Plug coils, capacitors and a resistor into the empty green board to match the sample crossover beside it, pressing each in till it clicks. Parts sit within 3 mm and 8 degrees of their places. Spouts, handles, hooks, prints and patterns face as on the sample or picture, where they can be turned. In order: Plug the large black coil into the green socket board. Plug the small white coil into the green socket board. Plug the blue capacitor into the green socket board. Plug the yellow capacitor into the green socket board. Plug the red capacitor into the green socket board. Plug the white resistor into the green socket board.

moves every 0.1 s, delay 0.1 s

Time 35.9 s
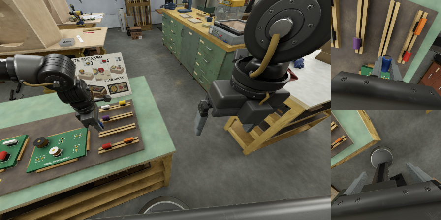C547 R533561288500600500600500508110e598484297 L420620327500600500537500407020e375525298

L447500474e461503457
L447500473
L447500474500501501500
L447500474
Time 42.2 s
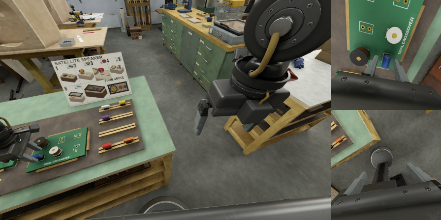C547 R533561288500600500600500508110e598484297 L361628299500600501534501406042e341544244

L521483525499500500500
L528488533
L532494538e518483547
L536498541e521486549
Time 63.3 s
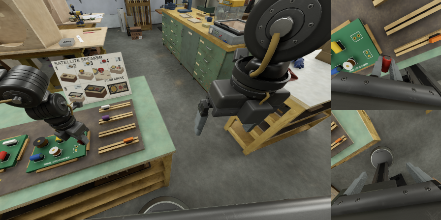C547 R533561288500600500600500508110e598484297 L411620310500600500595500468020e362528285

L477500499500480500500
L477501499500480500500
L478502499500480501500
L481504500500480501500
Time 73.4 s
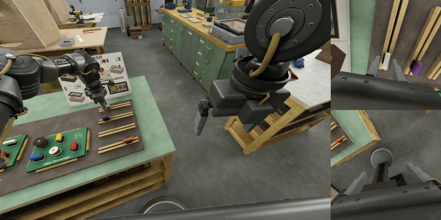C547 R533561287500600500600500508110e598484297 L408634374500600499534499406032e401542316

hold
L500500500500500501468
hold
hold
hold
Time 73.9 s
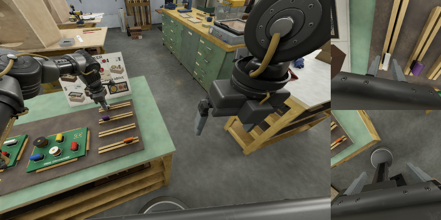C547 R533561287500600500600500508110e598484297 L409634374499600500534500406030e401542316

hold
hold
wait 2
L499498500
L499496500501501500500
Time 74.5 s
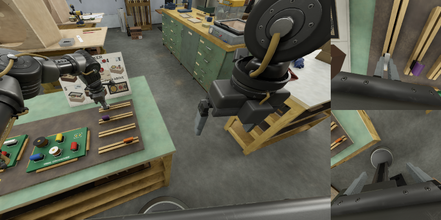C547 R533561287500600500600500508110e598484297 L408634374499600500534500406011e401542316

L499489499
L499482498
L498476494
L496474488
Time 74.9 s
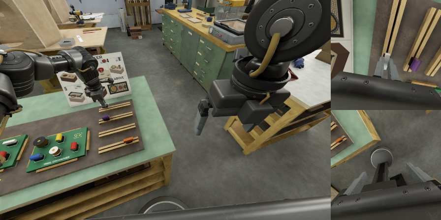C547 R533561287500600500600500508110e598484297 L408630374499600501533501406011e400539315

L492473479
L487476470
L482484460499499499500
L479491453
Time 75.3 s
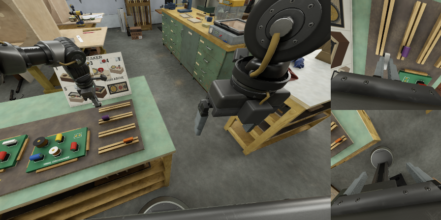C547 R533561287500600500600500508110e597484297 L404619364499600501533501406011e389530309

L477497448
L478499447
L479503449
L480506453
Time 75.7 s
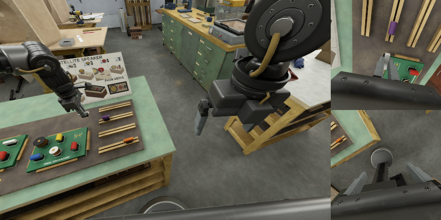C547 R533561287500600500600500508110e598484297 L396617346500600501534501406011e371527294

L483509462
L487511470
L492511480
L495510488
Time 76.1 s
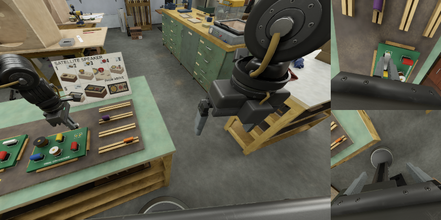C547 R533561288500600500600500508110e598484297 L389621329500600500534500406011e359530282

L498507494
L499504498
L500502500
hold
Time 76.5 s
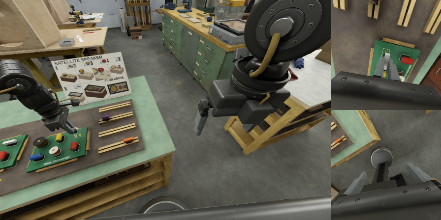C547 R533561287500600500600500508110e598484297 L388624326500600500534500406011e357532279

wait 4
L501499500
hold
hold
hold
L500505501
L500510501
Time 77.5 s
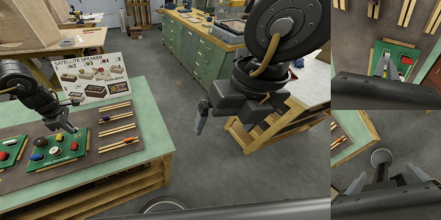C547 R533561287500600500600500508110e598484297 L388624326500600500534500406011e357532280

L499512500
L499510500
L500507500e501501502
L501506500e501500502
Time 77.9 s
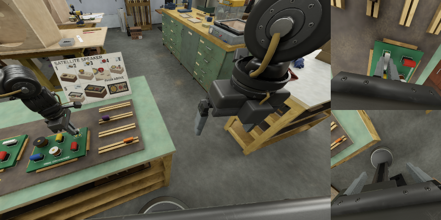C547 R533561287500600500600500508110e598484297 L388628327500600500534500406011e357534280

L501507499
L500508499
hold
L500503500
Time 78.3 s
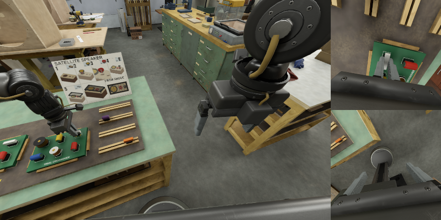C547 R533561288500600500600500508110e597484297 L388631327500600500534500406011e357535281

hold
hold
L500506500
L500510500
L500513500
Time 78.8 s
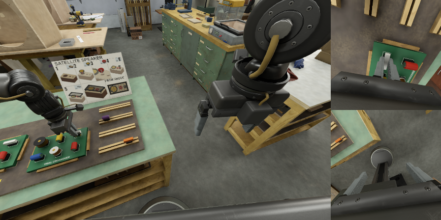C547 R533561288500600500600500508110e597484298 L388631327500600500534500406011e357536282

L499514500500500500500
L499515500
L499516500
hold
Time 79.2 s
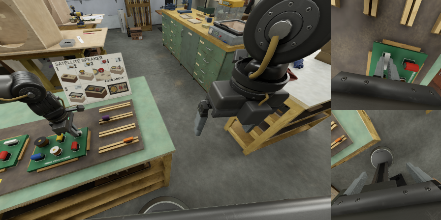C547 R533562288499600500600501508110e597484299 L387633328499600501534502406011e357537283

L499516500
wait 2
L499517500
L499518500
L499520500
L499518500
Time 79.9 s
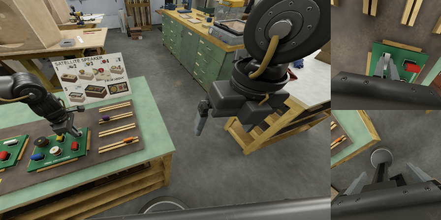C547 R533562288500600500600500508110e597484298 L387633328499600501534501406012e357537283

L499519500
hold
hold
L498503503500500500500
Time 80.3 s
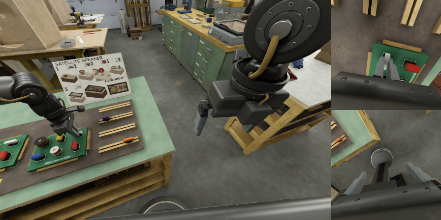C547 R533562288499600500600501508110e597484299 L387634328499600501534501406011e357538284

hold
hold
hold
hold
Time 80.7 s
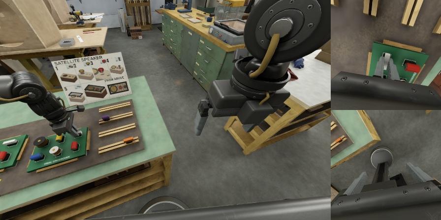C547 R533561287500600500600500508110e597484297 L388633327499600500534501406011e357537282

L499503500500500499500
L499503499
L499502498
L499500498
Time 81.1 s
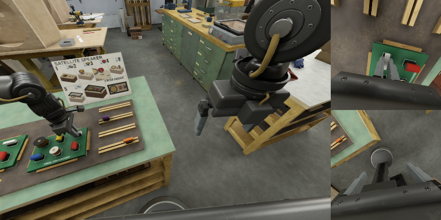C547 R533561288500600500600500508110e597484297 L388633327499600501534501406011e357537282

hold
hold
hold
L499500499499500499517
hold
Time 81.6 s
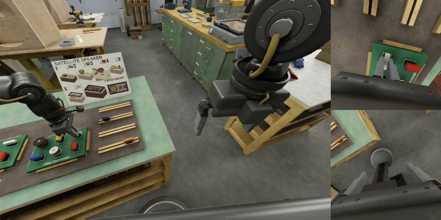C547 R533561287500600500600500508110e597484297 L388633327499600501534501406011e357537281

hold
hold
hold
hold
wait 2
